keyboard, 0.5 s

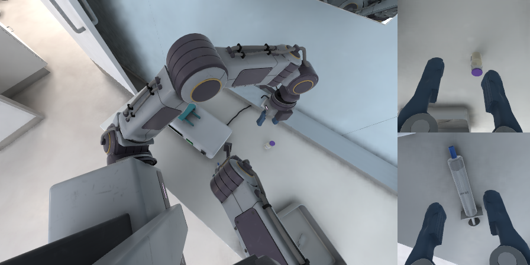R 89 518 31, 0 100 0, 98 0 21, 42. L 248 434 214, 2 99 -16, 99 0 11, 42. Base. Camera 568, 0 93 36, 100 0 0

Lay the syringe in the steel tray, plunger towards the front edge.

R> d1 f26 w3 x6
